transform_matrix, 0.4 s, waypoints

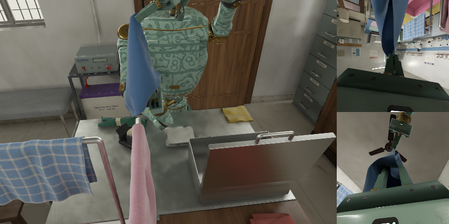R 591 -106 371, 14 -18 97, -99 -3 14, 31. L 608 -119 593, 52 -75 -40, 85 49 19, 2. Base. Camera 1332 -43 769, -81 0 -59, 2 100 -3
right matrix: -0.004 -0.990 0.139 0.591 0.983 -0.029 -0.179 -0.106 0.182 0.136 0.974 0.371; gripper: 0.031
left matrix: -0.050 0.851 0.522 0.608 0.440 0.488 -0.754 -0.119 -0.897 0.192 -0.399 0.593; gripper: 0.002
base: 0.000 0.000 0.000

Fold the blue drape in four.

right matrix: -0.006 -0.990 0.139 0.595 0.983 -0.031 -0.180 -0.108 0.183 0.136 0.974 0.370; gripper: 0.028
left matrix: -0.050 0.851 0.523 0.608 0.439 0.489 -0.754 -0.119 -0.897 0.192 -0.399 0.593; gripper: 0.003
